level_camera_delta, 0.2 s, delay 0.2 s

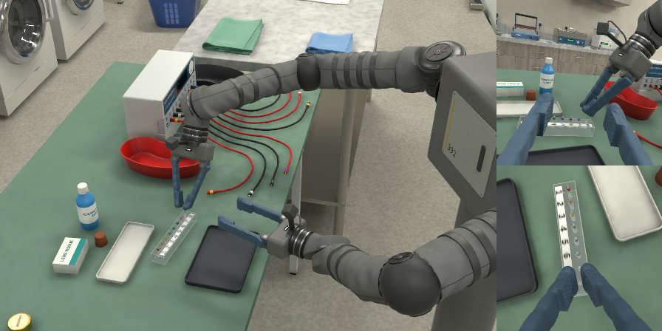R -178 1066 1279, -19 87 -46, -92 0 38, 5. L -47 991 1149, -83 0 55, 55 0 83, 60. Camera 1130, -1 60 80, 100 2 0

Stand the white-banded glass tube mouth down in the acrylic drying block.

R500504499500500500501 L500500500
